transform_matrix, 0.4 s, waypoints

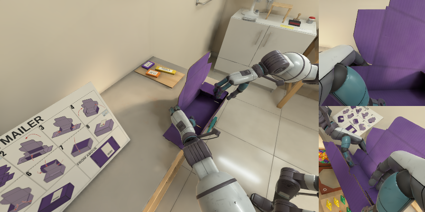R 628 -72 882, 25 20 -95, 73 61 32, 50, tips 21 23 153, 30 93 155, 6 93 155. L 745 111 827, 19 -79 -58, -93 3 -36, 55, tips 29 -22 153, 29 -100 155, 6 -96 154. Base. Camera 581 588 1416, 38 -56 -74, -82 -58 2
right matrix: -0.640 0.728 0.246 0.628 0.769 0.608 0.198 -0.072 -0.005 0.316 -0.949 0.882; gripper: 0.050; thumb: 0.021 0.023 0.153; index: 0.030 0.093 0.155; middle: 0.006 0.093 0.155
left matrix: -0.301 -0.934 0.192 0.745 -0.607 0.032 -0.794 0.111 0.736 -0.355 -0.576 0.827; gripper: 0.055; thumb: 0.029 -0.022 0.153; index: 0.029 -0.100 0.155; middle: 0.006 -0.096 0.154
base: 0.000 0.000 0.000

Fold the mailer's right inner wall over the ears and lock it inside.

right matrix: -0.614 0.771 0.172 0.626 0.789 0.601 0.123 -0.080 -0.008 0.211 -0.977 0.868; thumb: 0.020 0.023 0.153
left matrix: -0.309 -0.930 0.199 0.745 -0.619 0.038 -0.785 0.111 0.722 -0.365 -0.587 0.821; gripper: 0.059; thumb: 0.021 -0.020 0.153; index: 0.030 -0.098 0.155; middle: 0.006 -0.095 0.154
